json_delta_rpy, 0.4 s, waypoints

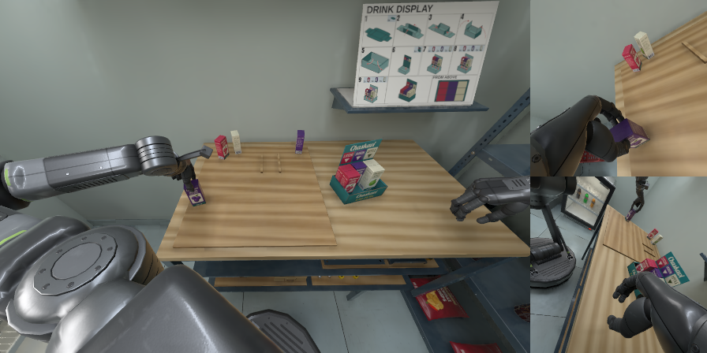R 586 -247 134, 0 -1 -100, -26 97 -1, 31, tips 15 24 124, 24 70 126, 7 70 126, -10 40 66, -22 39 60. L 264 490 113, 0 -1 -100, -61 -79 0, 30, tips 15 -22 124, 23 -67 126, 6 -68 125, -10 -41 66, -22 -39 60. Base. Head 35 43. Camera 73 48 544, 58 41 -70, 57 -82 -2

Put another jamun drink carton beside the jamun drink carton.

{"right": {"position": {"x": 0.5, "y": 0.0, "z": -0.2}, "rotation": {"roll": 0.1, "pitch": 0.0, "yaw": 0.0}, "thumb": {"thumb_x": -0.1, "thumb_y": -0.1, "thumb_z": 0.0}, "index": {"index_x": 0.0, "index_y": 0.2, "index_z": 0.0}, "middle": {"middle_x": 0.0, "middle_y": 0.1, "middle_z": 0.0}, "ring": {"ring_x": -0.1, "ring_y": 0.0, "ring_z": -0.1}, "little": {"little_x": 0.3, "little_y": 0.1, "little_z": -0.5}}, "left": {"position": {"x": -0.1, "y": 0.0, "z": 0.0}, "rotation": {"roll": 0.1, "pitch": 0.2, "yaw": -0.1}, "grip": 0.14, "thumb": {"thumb_x": 0.4, "thumb_y": -13.3, "thumb_z": -2.8}, "index": {"index_x": -0.4, "index_y": 6.1, "index_z": -1.9}, "middle": {"middle_x": 0.0, "middle_y": 5.1, "middle_z": -2.2}, "ring": {"ring_x": 0.0, "ring_y": 0.0, "ring_z": -2.5}, "little": {"little_x": 1.0, "little_y": -1.0, "little_z": -2.0}}, "base": {"forward": 0.1, "left": -0.2, "turn_left": 0.0}}
